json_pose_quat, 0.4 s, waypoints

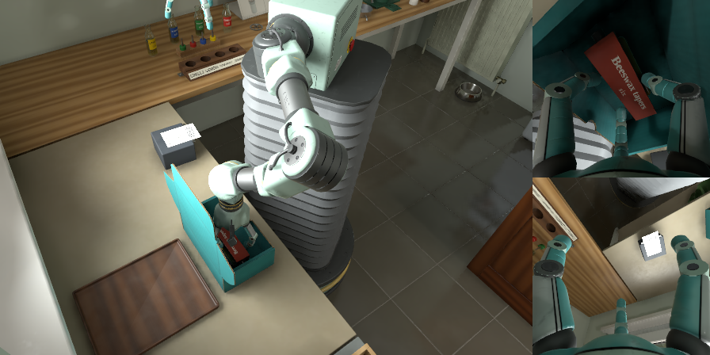R 382 35 412, 0 0 -100, 0 100 0, 142, tips 0 -82 147, 71 41 147, -71 41 147. L 35 482 61, 0 0 -100, 52 86 0, 66, tips 0 41 147, 35 -20 147, -36 -21 147. Base. Camera -277 997 989, 26 -61 -75, -91 -42 2
{"right": {"position": [0.382, 0.035, 0.412], "rotation": [0.001, 0.000, -1.000, 0.001], "gripper": 0.142, "thumb": [0.000, -0.082, 0.147], "index": [0.071, 0.041, 0.147], "middle": [-0.071, 0.041, 0.147]}, "left": {"position": [0.035, 0.482, 0.061], "rotation": [0.001, -0.269, -0.963, -0.002], "gripper": 0.066, "thumb": [0.000, 0.041, 0.147], "index": [0.035, -0.020, 0.147], "middle": [-0.036, -0.021, 0.147]}, "base": [0.000, 0.000, 0.000]}

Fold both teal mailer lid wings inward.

{"right": {"rotation": [0.000, 0.000, -1.000, 0.000], "gripper": 0.121, "thumb": [0.000, -0.068, 0.146], "index": [0.057, 0.033, 0.147], "middle": [-0.057, 0.033, 0.147]}, "left": {"position": [0.034, 0.480, 0.104], "gripper": 0.043, "thumb": [0.000, 0.028, 0.147], "index": [0.025, -0.014, 0.147], "middle": [-0.026, -0.015, 0.147]}}
